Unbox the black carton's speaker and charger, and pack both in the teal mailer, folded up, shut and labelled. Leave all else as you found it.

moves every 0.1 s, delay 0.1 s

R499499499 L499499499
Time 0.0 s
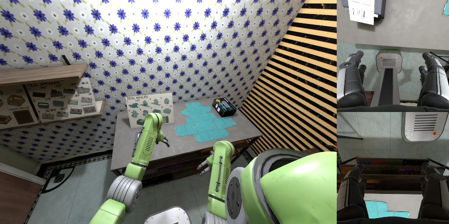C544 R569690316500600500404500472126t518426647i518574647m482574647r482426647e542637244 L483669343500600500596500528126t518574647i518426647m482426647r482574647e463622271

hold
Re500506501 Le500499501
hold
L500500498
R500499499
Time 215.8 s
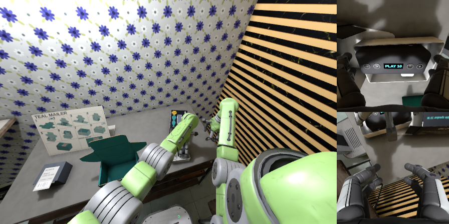C544 R568653354486599501507500600052t519466647i518534646m482534646r482466646e554606281 L523680353486599499508500400126t518591636i518409636m482410636r482591636e491600290

Lt500490506i500513508m500513508r500486508
Lt500500499i500504502m500503501r500496502
Lt500494502i500516506m500514505r500487505
Lt500485505i500528509m500525508r500474508
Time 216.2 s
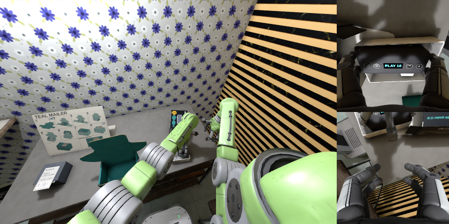C544 R568653354486599501507500600052t519466647i518534646m482534646r482466646e554606281 L524680353486599499508500400126t518584641i518415641m482417642r482584641e492599291

Lt500479507i500536510m500533509r500464510
Li500533510
L499498498i500532509
L499491498t500481507
L499480498
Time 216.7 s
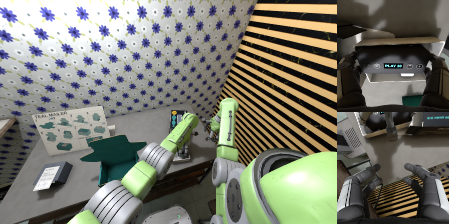C544 R568653354486599501507500600052t519466647i518534646m482534646r482466646e554606281 L524680353486599499508500400126t518582641i518419642m482420642r482583641e492599291

L499466499
L499456499500501500500
L496452500500504500500
L492455501500509501500e496490499
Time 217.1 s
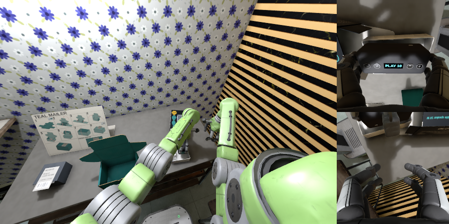C544 R568653354486599501507500600052t519466647i518534646m482534646r482466646e554606280 L523669353486599499507500400126t518582641i518419642m482420642r482583641e490597289

L487464504501516501500
L484473507501521501500
L481481509500522501500
R497499498 L479486510500522501500
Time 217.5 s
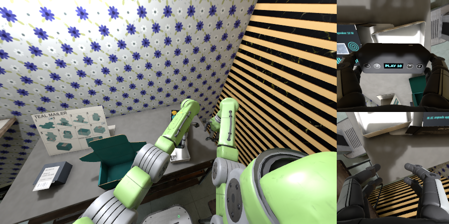C544 R568652354486599501507500600052t519466647i518534646m482534646r482466646e554606281 L519654356486599503486501401126t518582641i518419642m482420642r482583641e487596287

R485500498500499500500 L478489511501523501500
R471500497500498499500 L477491511501523501500
R464500497500497499500 L476492511501522501500
R463500497500497500500 L476493510501522501500
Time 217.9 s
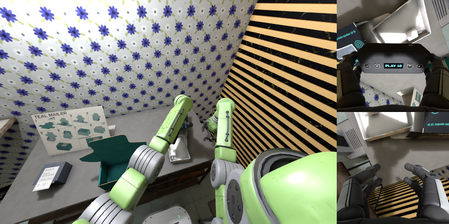C544 R562653354486599501506500600052t519466647i518534646m482534646r482466646e552607279 L510649361486599508454501411126t518582641i518419642m482420642r482583641e483598287

R463501498500497500500 L477493511501522501500
R463501497500497500500 L477493511501522501500
R464501497500497500500 L478493511501522501500t500480507i500530509m500530508r500465510
R464500498500497500500 L477493511501522501500
